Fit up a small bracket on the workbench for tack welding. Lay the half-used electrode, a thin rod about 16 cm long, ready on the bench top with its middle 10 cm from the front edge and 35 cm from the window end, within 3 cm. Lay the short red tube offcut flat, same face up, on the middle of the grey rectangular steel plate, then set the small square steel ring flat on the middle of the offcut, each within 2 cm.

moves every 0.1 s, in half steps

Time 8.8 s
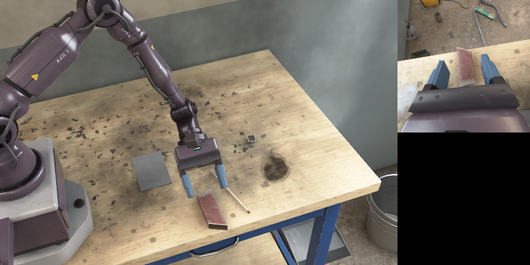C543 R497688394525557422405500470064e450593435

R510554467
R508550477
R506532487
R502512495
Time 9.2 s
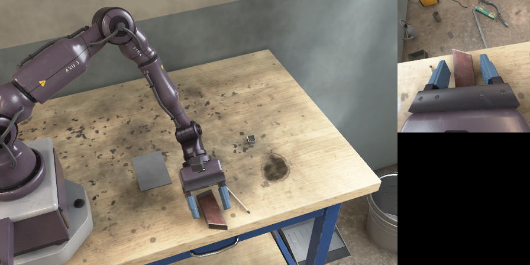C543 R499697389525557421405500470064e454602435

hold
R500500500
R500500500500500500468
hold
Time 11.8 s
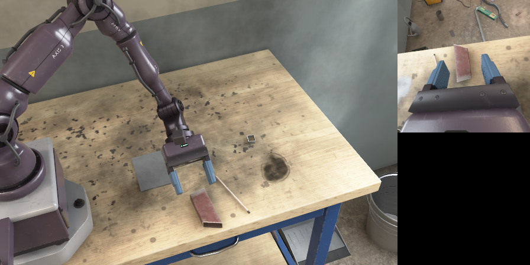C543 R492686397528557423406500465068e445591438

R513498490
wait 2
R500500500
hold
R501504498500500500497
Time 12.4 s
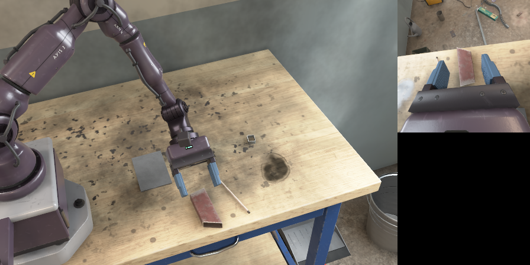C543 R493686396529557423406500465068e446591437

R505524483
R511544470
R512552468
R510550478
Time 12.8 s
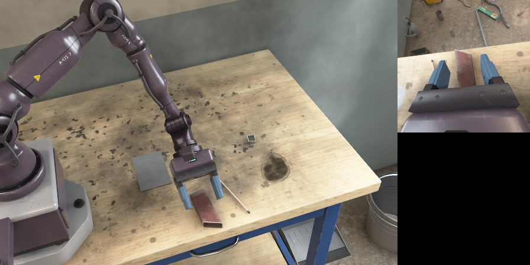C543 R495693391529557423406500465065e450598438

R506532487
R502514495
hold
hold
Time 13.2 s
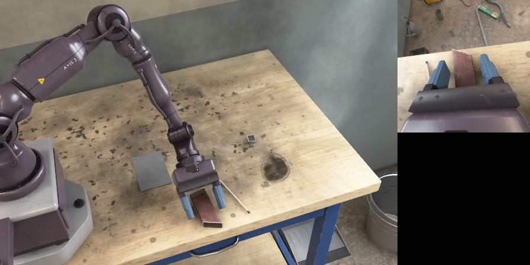C543 R496698390529557423406500465065e451602438

R500500500500498500467
hold
hold
hold
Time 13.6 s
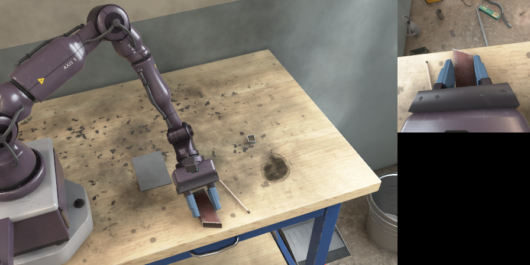C543 R496698389529557423407500464040e451602438

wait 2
R497472503
R490448509
R470448533500502500500
R445462555500504500500
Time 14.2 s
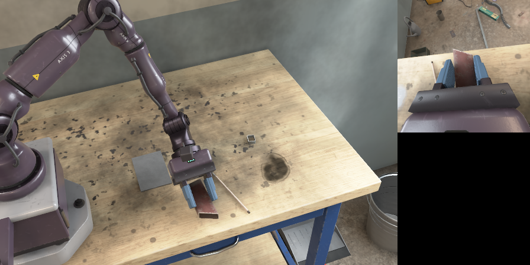C543 R493690392529557423406500465040e447594438

R433480569500504500500
R426496572500504500500
R426502574499504502500
R426502574500504500500
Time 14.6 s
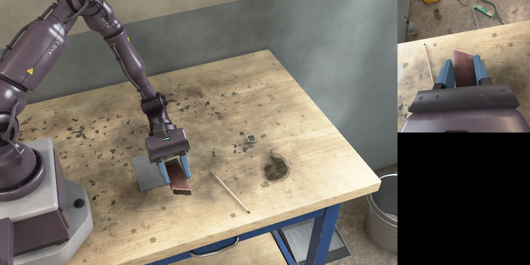C543 R478688408527557423406500467040e438589443

R426504572500506500500
R430506570
R445516555500504500500
R462524536
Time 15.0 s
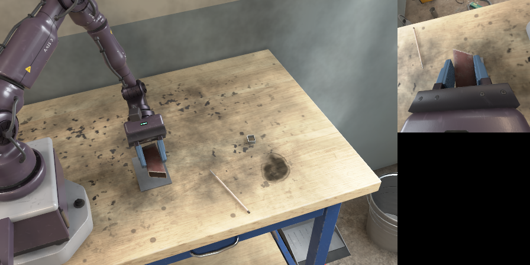C543 R463689422525557422405500470040e431590447

R481522518
R495512507
hold
hold
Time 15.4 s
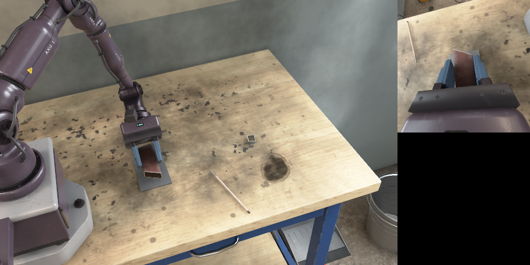C543 R461692424524557422404500470040e430593449

hold
R500514500
R500528500
R500524500
R500512500500500500520
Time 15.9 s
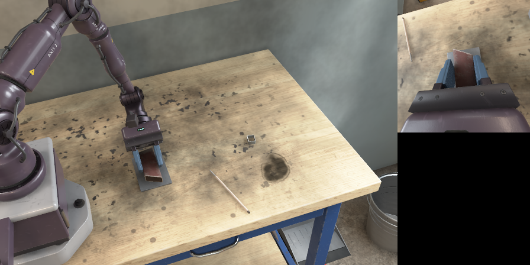C543 R461696424524557421404500471040e431596450

hold
hold
hold
hold
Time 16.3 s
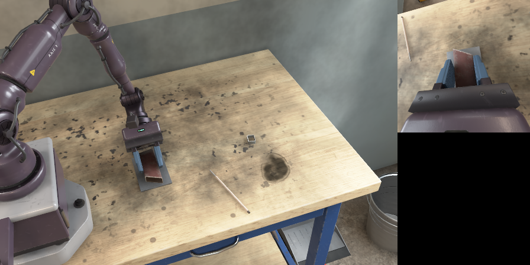C543 R461697424524557421404500470040e431597451

hold
hold
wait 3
R505472502500498500500
R513446506500492500500
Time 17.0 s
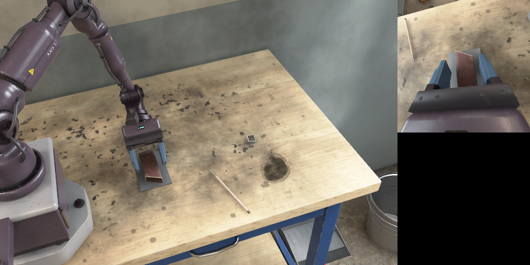C543 R462695424525557422405500470060e431595450

R534448513500480500500
R553468519498468499500
R561486525498462499500
R561496525500462500497
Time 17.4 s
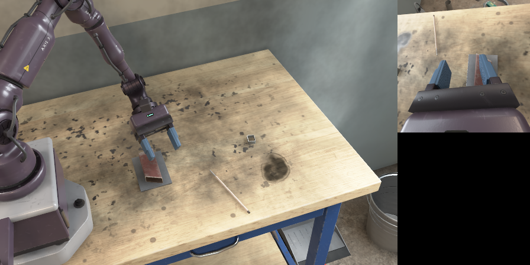C543 R471687428540557428413500451060e428589448

R561500525500462500500
R561500525498462499500
R560502527498462499500
R560502527500462500500
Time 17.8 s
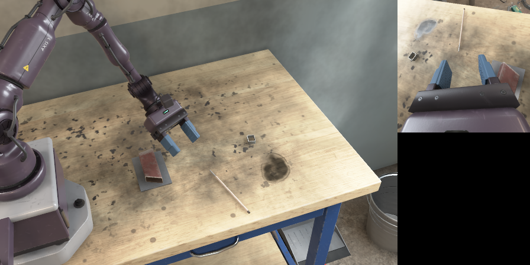C543 R486687434560556443432499427057e428591449

R560500527501462498500
R560500527501462498500
R560500527500462500500
R559500526500462500497
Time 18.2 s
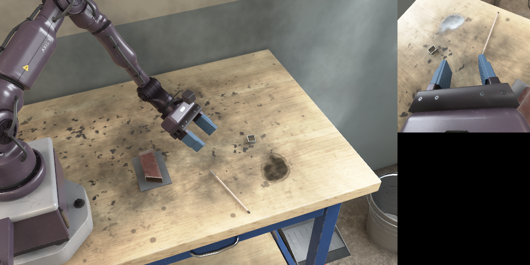C543 R499687440574556462455499411055e428593450

R559500526501462498500
R560500529501462498500
R558500528501462498500
R556502527501462498500
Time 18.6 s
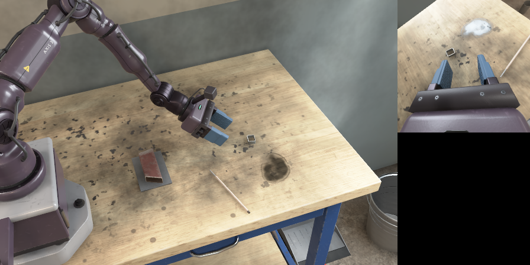C543 R511687445582555484481500402054e430597451

R556500527501462498500
R554500526501464498500
R545500522501470498500
R532500516500478500500
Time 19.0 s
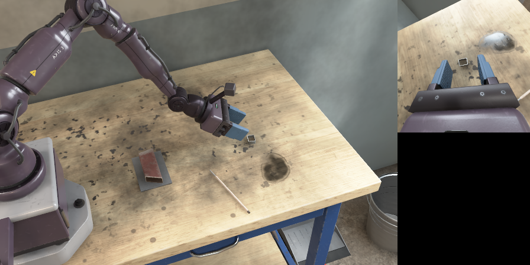C543 R522688450584555504505500400054e440598446

R517500510500486500500
R508498506
hold
hold
hold
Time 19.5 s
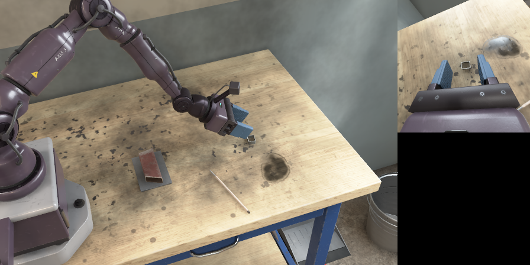C543 R523687451584554508509500400054e442598444

R514520502500500500497
R527540503
R527550503
R523544503500498500500e516548503
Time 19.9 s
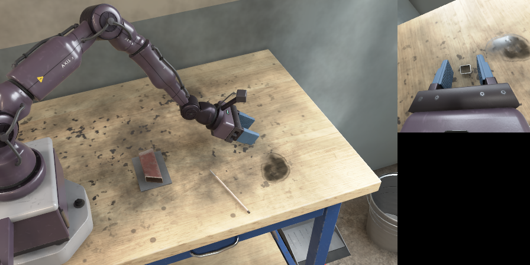C543 R528695452583555508509500400051e446605444

R514528502
R506512501
hold
hold
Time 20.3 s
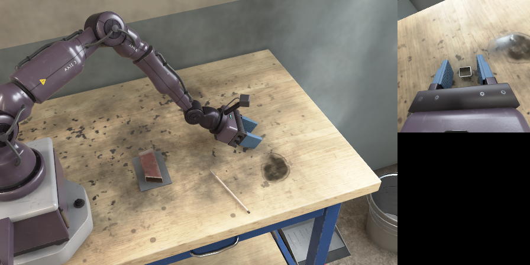C543 R530698452583554508510500401051e447609444

R498500499500500500466
hold
R500500500
hold
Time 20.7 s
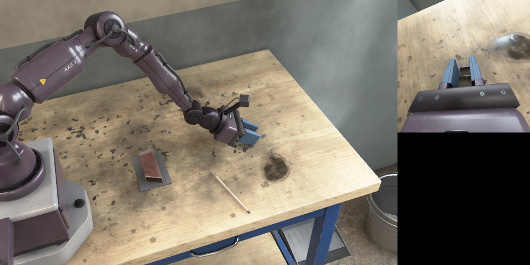C543 R529698452583554508510500401024e447609444

hold
hold
R500472500500500500490
R496444498500502500500
R484430493500512500500
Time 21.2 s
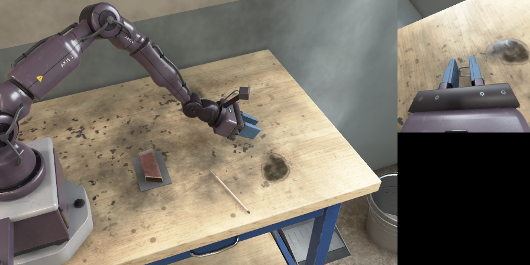C543 R529690452584554507509500400024e446604444

R465436485500522500500
R451458478500530500500
R443484475500534500500
R441498476500536500500e429510541
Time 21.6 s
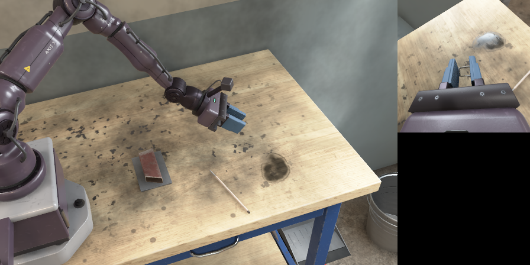C543 R518683447583555489487500401024e432598450

R440502473500538500500e450502524
R438502472500538500500
R436502472498538499500
R435504474497538501500
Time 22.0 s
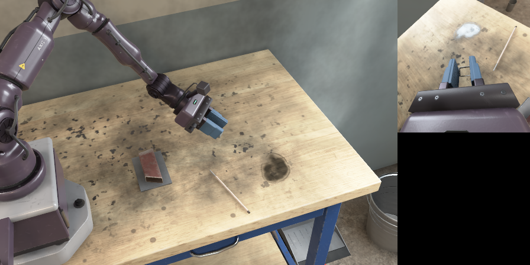C543 R505683442577554467461500408024e425596453

R437504474499538502500
R438502472500536500500
R436502472500536500500
R436502476500538500500
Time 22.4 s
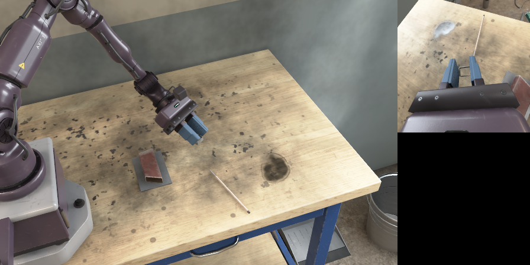C543 R492683436566555448438501422024e424592451

R436502476499538502500
R434502475499536502500
R435502474500536500500
R436502476500538500500
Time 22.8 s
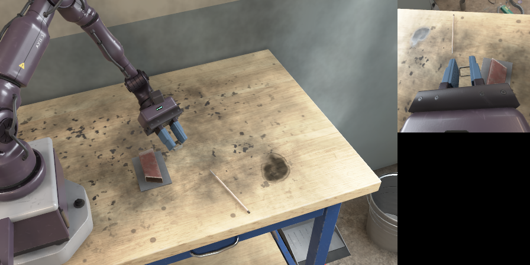C543 R478684431550555433419500441024e423590450

R436502476500538500500
R435502478500536500500
R438504477500534500500
R449512482499530502500
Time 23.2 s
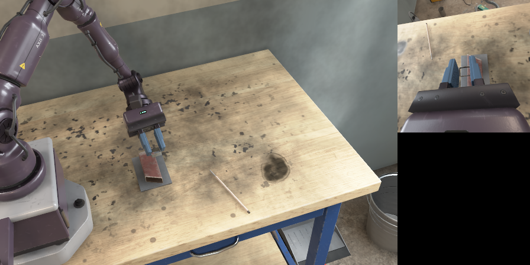C543 R464684426531555422407500463024e424588450

R462520487499522502500
R481518494500512500500
R495510498
R500504500
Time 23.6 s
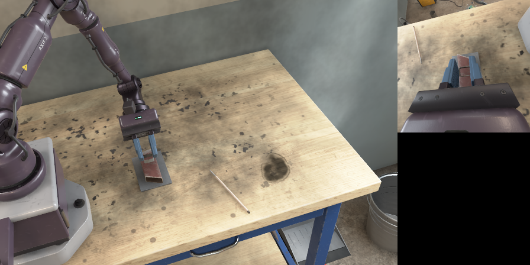C543 R461687425525555420404500471024e425591450

hold
hold
R500516500
R500528500
R500524500
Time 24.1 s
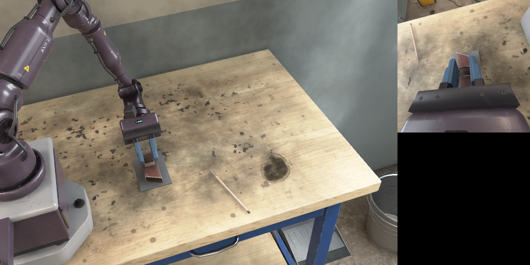C543 R461691425525555420404500471024e426593451

R500512500500500500521
hold
hold
hold
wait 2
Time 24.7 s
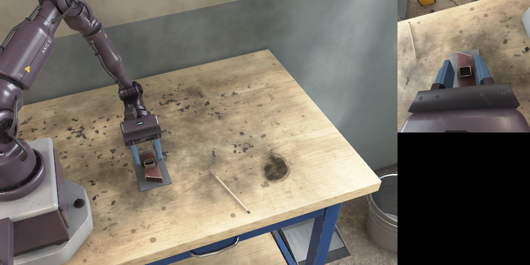C543 R461692425525555420404500471045e426595452

R498478505500500500509
R496454514500500500527
R492436527502500501500
R488426536502500501519
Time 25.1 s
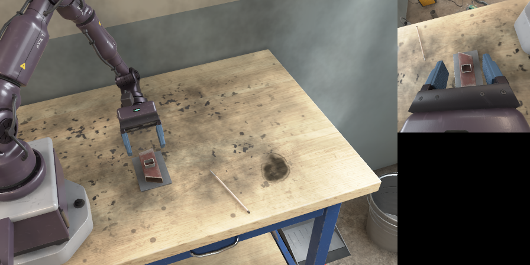C543 R460682429525556421404500471083e424588449

R487428540504500502500
R489438539504500502506
R492454529
R494468519
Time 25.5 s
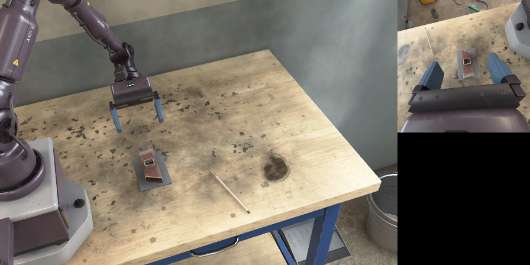C543 R457670436524557422404500470094e420578444

R498484510500500500500
hold
R500500500
hold
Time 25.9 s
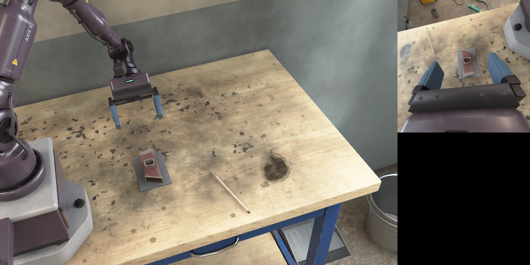C543 R457668437524557422404500470094e420577443

hold
R500500500
hold
hold
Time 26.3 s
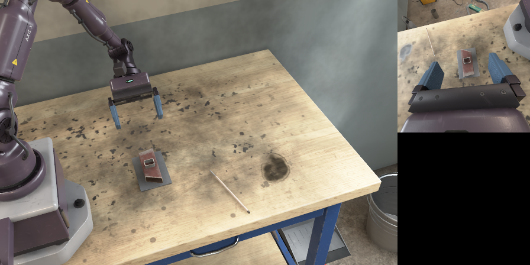C543 R457668437524557422404500470094e419577443

hold
hold
hold
hold
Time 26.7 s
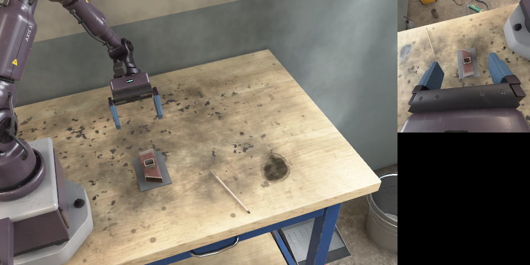C543 R457668437524557422404500470094e419577443

done
